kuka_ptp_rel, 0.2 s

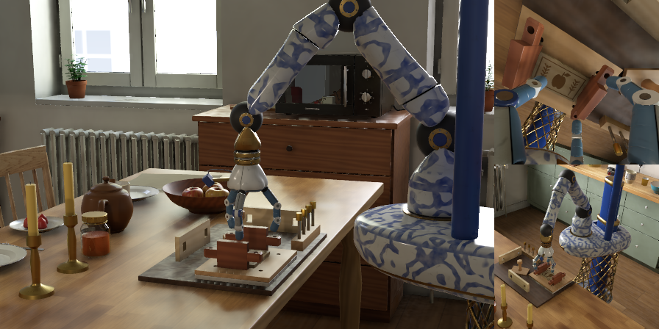R joints -19 31 12 112 -10 38 109, 432 205 101, -1 0 -100, 31 -95 0, 100, tips 0 -58 146, 50 30 147, -50 29 147. Torso joints 519. Base. Camera -652 1617 586, 60 -78 -19, -79 -61 -1

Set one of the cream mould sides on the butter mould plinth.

PTP_REL {A1 0.37, A2 -2.52, A3 0.48, A4 -0.74, A5 1.00, A6 3.24, A7 -0.78}
GRIP(100.9)
